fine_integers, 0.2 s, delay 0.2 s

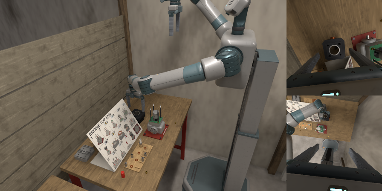R 438 -62 705, 0 0 -100, 0 -100 0, 128. L 696 110 131, -1 -1 -100, -99 13 1, 128. Base. Camera 63 1199 977, 39 -77 -50, -90 -42 -6
43828,-6174,70483,31411,-2,-27,12800,69566,11006,13072,20682,-23470,26,12800,0,0,0

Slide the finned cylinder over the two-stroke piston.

43827,-6139,70480,31418,-5,-16,12800,69640,11038,11488,20613,-23802,40,12800,-7,-11,-4
